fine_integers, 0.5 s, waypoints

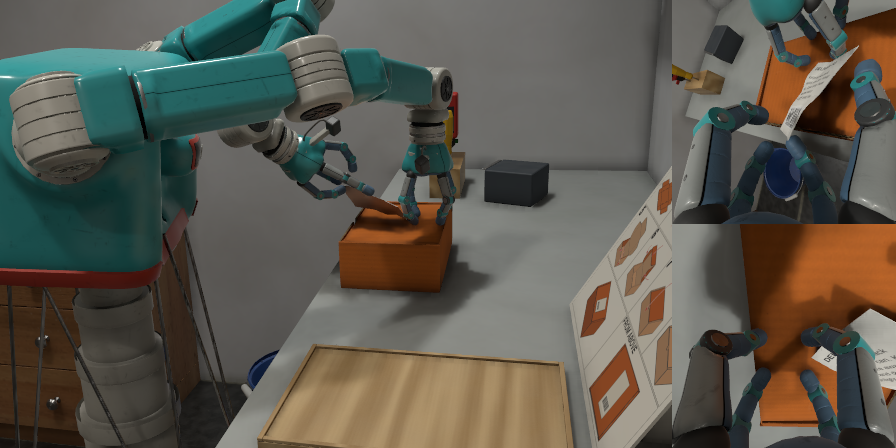R 533 65 92, 1 -1 -100, -51 86 -1, 48, tips 0 -29 123, 30 0 123, 0 32 123, -27 0 123. L 392 90 151, 71 40 -58, 49 -87 0, 90, tips 0 80 120, 27 0 122, 0 -24 123, -12 0 121. Base. Camera 354 -1105 447, 2 96 -30, 100 -3 -4
53340,6492,9240,-8325,30262,-150,4779,0,-2940,12288,2962,0,12304,0,3179,12330,-2741,0,12256,39171,9013,15067,-25113,-6598,-13022,9042,0,8008,11971,2742,0,12174,0,-2374,12315,-1186,0,12131,0,0,0

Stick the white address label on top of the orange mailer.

53133,6516,10535,-8353,30319,-163,4459,0,-2965,12301,3016,0,12374,0,2851,12331,-3690,0,12452,42888,19587,17162,-25170,-6628,-12906,8945,0,7961,11972,2752,0,12168,0,-2358,12320,-1096,0,12123,76,-1,0
